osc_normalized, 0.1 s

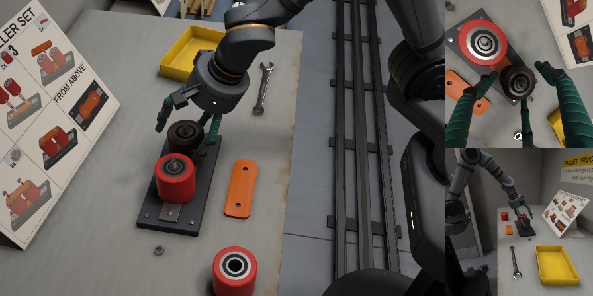R 588 -40 85, 40 -3 -91, 91 9 40, 95. Base. Camera 408 599 757, 11 -67 -73, -99 -17 1

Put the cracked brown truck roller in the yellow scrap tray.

[-0.002, 0.001, -0.005, 0.000, 0.000, 0.000, -0.48, 0.000, 0.000, 0.000]
